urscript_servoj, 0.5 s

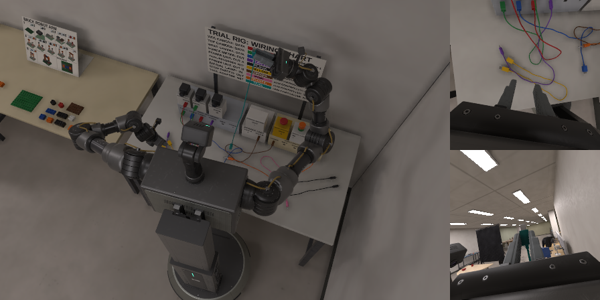R joints 76 27 -17 99 -41 31 100, 493 -108 891, -13 90 42, 99 15 0, 17. L joints 36 67 -56 131 -66 -36 111, 392 342 208, 34 -16 -93, -42 -91 0, 36. Torso joints 927. Base. Camera -427 -264 1874, 46 14 -88, 28 -96 -1
servoj([1.3267, 0.4628, -0.2980, 1.7214, -0.7081, 0.5420, 1.7527]) # right
rq_move(216) # right
servoj([0.6245, 1.1681, -0.9798, 2.2839, -1.1566, -0.6219, 1.9337]) # left
rq_move(172) # left
set_torso([0.927])
set_base([0.000, 0.000, 0.0000])

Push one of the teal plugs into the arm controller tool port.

rq_move(255) # right
set_base([0.000, 0.000, -0.0329])
